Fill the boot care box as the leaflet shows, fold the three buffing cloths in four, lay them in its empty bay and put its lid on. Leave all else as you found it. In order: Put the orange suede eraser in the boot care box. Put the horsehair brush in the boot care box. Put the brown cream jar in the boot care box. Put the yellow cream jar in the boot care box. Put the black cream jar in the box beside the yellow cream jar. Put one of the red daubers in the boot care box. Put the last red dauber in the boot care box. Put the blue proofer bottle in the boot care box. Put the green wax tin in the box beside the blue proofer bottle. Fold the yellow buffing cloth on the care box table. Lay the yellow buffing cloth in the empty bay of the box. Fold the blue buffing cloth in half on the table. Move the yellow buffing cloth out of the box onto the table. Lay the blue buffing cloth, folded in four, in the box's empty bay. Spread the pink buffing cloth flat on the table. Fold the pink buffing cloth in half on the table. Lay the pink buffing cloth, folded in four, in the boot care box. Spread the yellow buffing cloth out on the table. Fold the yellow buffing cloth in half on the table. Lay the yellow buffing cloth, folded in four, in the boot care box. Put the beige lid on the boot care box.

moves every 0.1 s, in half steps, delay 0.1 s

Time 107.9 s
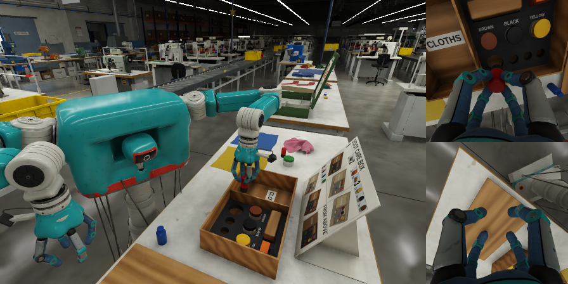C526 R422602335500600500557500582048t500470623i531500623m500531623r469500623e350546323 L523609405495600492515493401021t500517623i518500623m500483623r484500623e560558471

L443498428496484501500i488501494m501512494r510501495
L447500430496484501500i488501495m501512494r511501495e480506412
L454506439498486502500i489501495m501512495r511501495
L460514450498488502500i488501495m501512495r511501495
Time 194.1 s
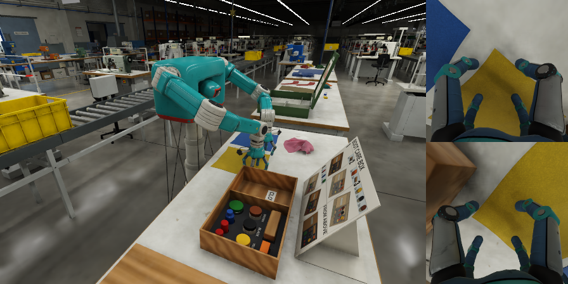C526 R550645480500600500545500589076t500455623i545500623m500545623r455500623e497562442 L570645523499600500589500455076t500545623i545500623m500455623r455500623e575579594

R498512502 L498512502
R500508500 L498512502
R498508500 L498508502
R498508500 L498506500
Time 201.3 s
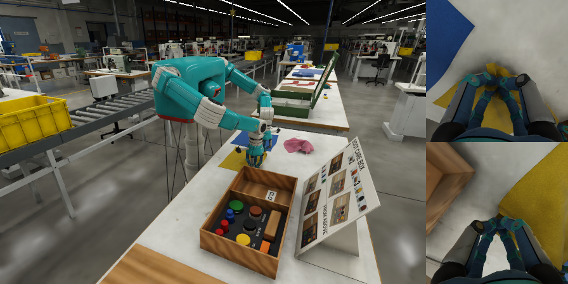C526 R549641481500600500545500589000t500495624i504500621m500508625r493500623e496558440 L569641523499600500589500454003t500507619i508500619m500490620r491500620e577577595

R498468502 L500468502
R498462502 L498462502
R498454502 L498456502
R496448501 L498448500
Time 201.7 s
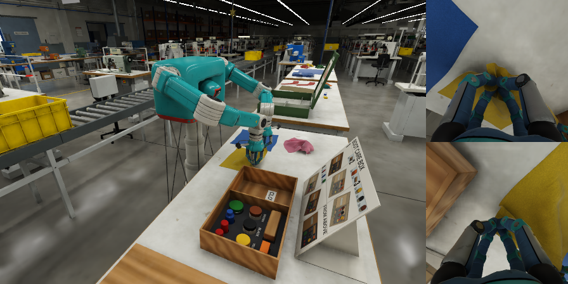C526 R549635481500600500545500589000t500495624i504500621m500508625r493500623e496554439 L569634524499600500589500454003t500507619i508500619m500490620r491500620e579574596

R496444501 L498442500
R498440502 L498440502500498498500
R497440504e499462494 L498440502
R496440501 L498440502
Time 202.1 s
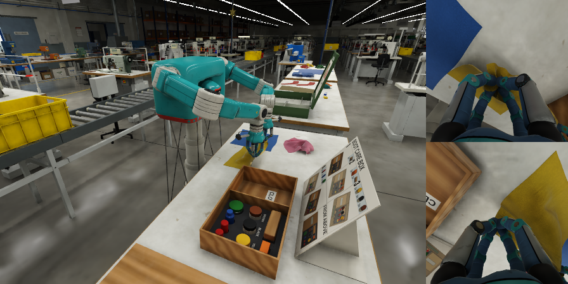C526 R548623482500600500545500589000t500495624i504500621m500508625r493500623e495547437 L569622524500600500589500455003t500507619i508500619m500490620r491500620e581568595

R496440501 L498438502
R496438501 L498438502
R497440504 L498442502
R497444504500498502500 L500444502
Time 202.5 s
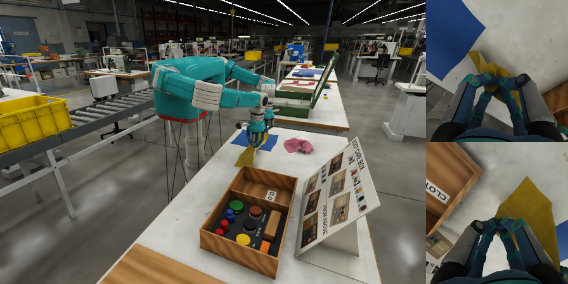C526 R548610482500600500546500589000t500495624i504500621m500508625r493500623e494540436 L569609524500600500589500455003t500507619i508500619m500490620r491500620e583562595

R498450502 L500450502e510460499
R496456501 L498454500e508460497
R496462501 L498462500e505470495
R498470502 L498470502
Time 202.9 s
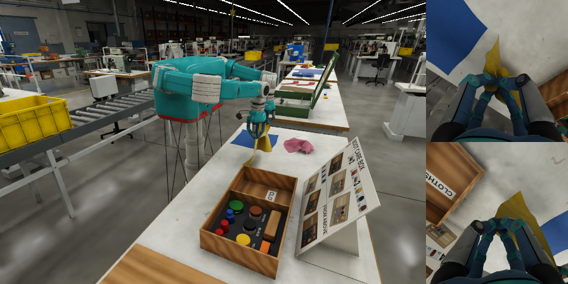C526 R548600482500600500545500589000t500495624i504500621m500508625r493500623e494535436 L569599524500600500589500455003t500507619i508500619m500490620r491500620e585554594

R498476502 L498476502
R498482502 L498482502e504484503
R498488500 L498488500e504482503
hold
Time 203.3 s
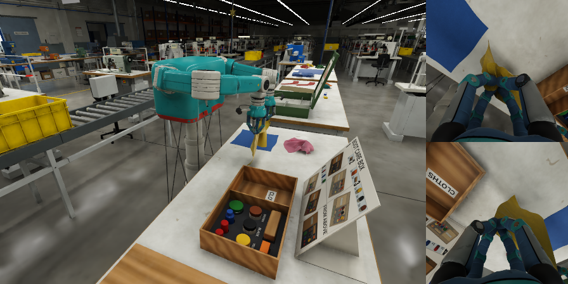C526 R548596482500600500545500589000t500495624i504500621m500508625r493500623e493533436 L569595524500600500589500455003t500507619i508500619m500490620r491500620e585551594

hold
hold
hold
L498496502
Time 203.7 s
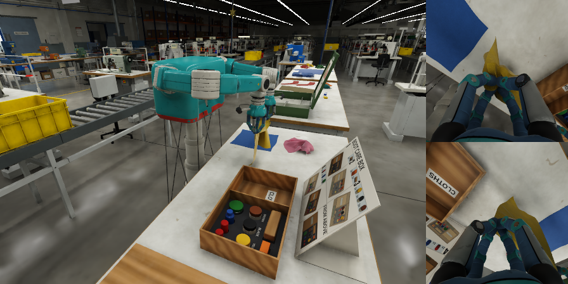C526 R548595482500600500545500589000t500495624i504500621m500508625r493500623e493533436 L569595524500600500589500455003t500507619i508500619m500490620r491500620e585551594

hold
hold
hold
hold
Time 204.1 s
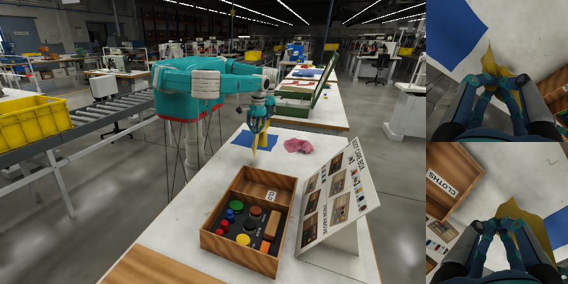C526 R548596482500600500545500589000t500495624i504500621m500508625r493500623e493533436 L569595524500600500589500455003t500507619i508500619m500490620r491500620e585550594

hold
R498492502
R498486502
R498478500
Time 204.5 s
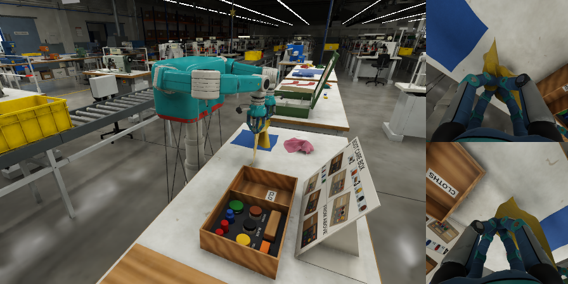C526 R548595482500600500545500589000t500495624i504500621m500508625r493500623e493533436 L569595524500600500589500455003t500507619i508500619m500490620r491500620e586550594

R498474500
R498470502
R498466502
R498468502
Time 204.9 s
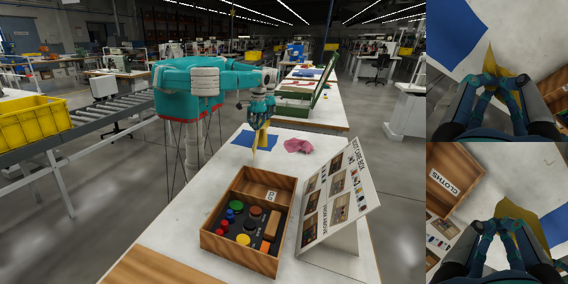C526 R548589482500600500545500589000t500495624i504500621m500508625r493500623e493529436 L569595524500600500589500455003t500507619i508500619m500490620r491500620e586550594

R500474500500502498500
R498480500
R498486502
R498492502
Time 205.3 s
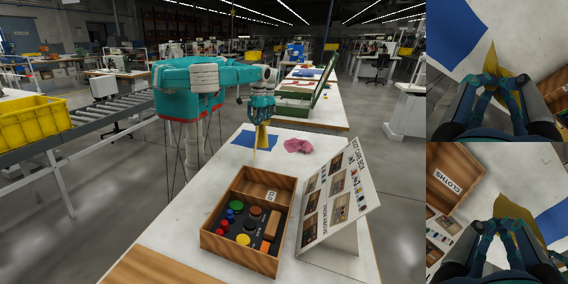C526 R548585482500600500546500589000t500495624i504500621m500508625r493500623e492527436 L569595524500600500589500455003t500507619i508500619m500490620r491500620e585550594

hold
R498496500
hold
hold
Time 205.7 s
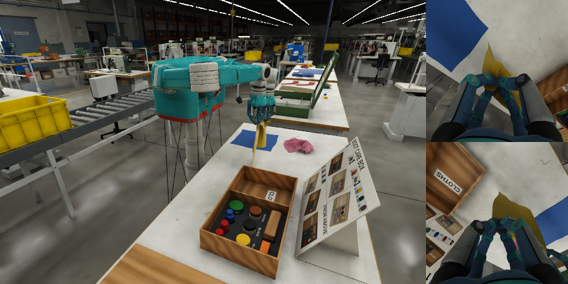C526 R548584482500600500546500589000t500495624i504500621m500508625r493500623e492527436 L569595524500600500589500455003t500507619i508500619m500490620r491500620e586550594

hold
hold
hold
hold
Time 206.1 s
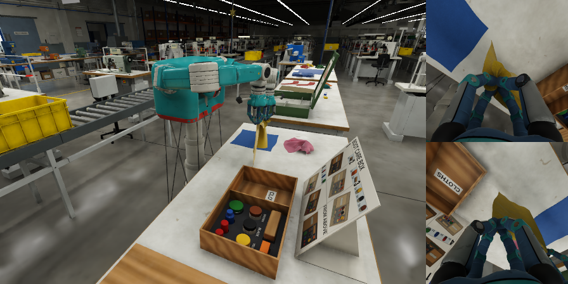C526 R548584482500600500546500589000t500495624i504500621m500508625r493500623e492527436 L569595524500600500589500455003t500507619i508500619m500490620r491500620e586550594

hold
hold
hold
hold
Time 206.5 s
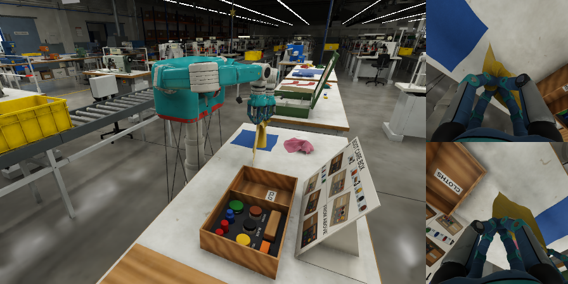C526 R548584482500600500546500589000t500495624i504500621m500508625r493500623e492527436 L569595524500600500589500455003t500507619i508500619m500490620r491500620e586550594

hold
hold
R495502503 L496502501
R493508505 L494508503
